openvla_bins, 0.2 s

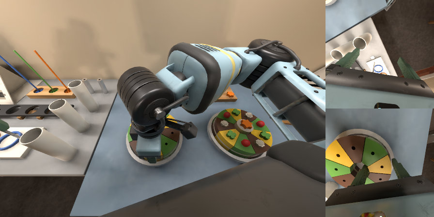R -28 116 329, -1 65 76, 0 76 -65, 67. L -363 68 186, 1 65 76, -62 60 -51, 110. Base. Head -16 50. Camera 380, 0 -64 -77

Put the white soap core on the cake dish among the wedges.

128 120 120 128 129 129 155 128 128 128 128 128 128 255 128 128 128 128 128
